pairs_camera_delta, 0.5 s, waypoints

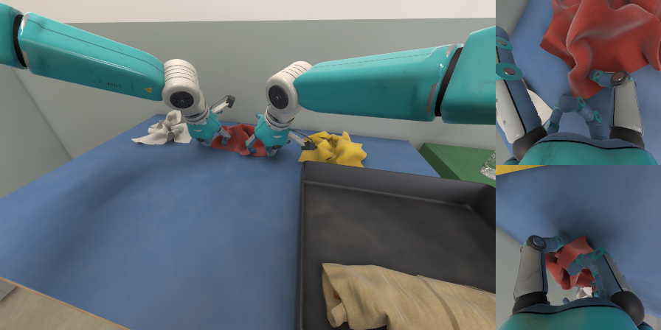R 47 -45 517, -13 41 90, -97 12 -20, 46, tips 0 -29 123, -10 0 96, 0 30 123, -101 0 103. L -101 -69 552, 12 37 92, 98 13 -18, 46, tips 0 30 123, 98 0 106, 0 -30 124, 17 0 79. Base. Head 11 35. Camera 276, 0 -81 -58

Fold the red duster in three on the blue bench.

R: position x=-1 y=+3 z=+2 rotation rx=+0.0 ry=-0.3 rz=+0.4 grip=+1 thumb thumb_x=+0 thumb_y=-1 thumb_z=+2 index index_x=-7 index_y=+0 index_z=-13 middle middle_x=+0 middle_y=+0 middle_z=+0 ring ring_x=+0 ring_y=+0 ring_z=+0 | L: position x=+0 y=+2 z=+2 grip=+1 thumb thumb_x=+0 thumb_y=+1 thumb_z=+1 index index_x=+0 index_y=+0 index_z=+1 middle middle_x=+0 middle_y=+0 middle_z=-1 ring ring_x=+0 ring_y=+0 ring_z=+0 | base forward=+0 left=+0 turn_left=+0.0 | head pan=-0.1 tilt=+0.1
